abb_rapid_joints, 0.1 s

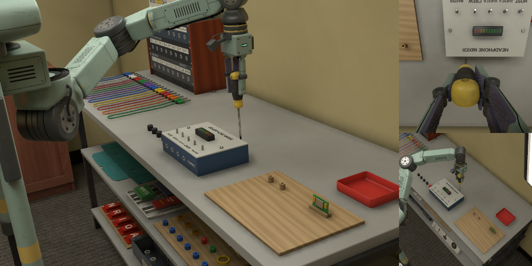R joints -44 110 77 88 69 104 134, 742 -33 206, -2 0 -100, 6 100 0, 30. Torso joints 610. Base. Camera -8 -1182 576, 44 83 -34, 86 -50 -8
MoveAbsJ [-43.8,109.9,76.7,88.0,69.2,103.6,134.3], vmax, fine, tool0;
g_MoveTo 30.4;
Set_torso [609.6];
Set_base [0.0,0.0,0.0];

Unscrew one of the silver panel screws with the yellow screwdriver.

MoveAbsJ [-44.0,113.1,73.4,86.6,66.5,106.7,133.9], vmax, fine, tool0;
g_MoveTo 18.8;
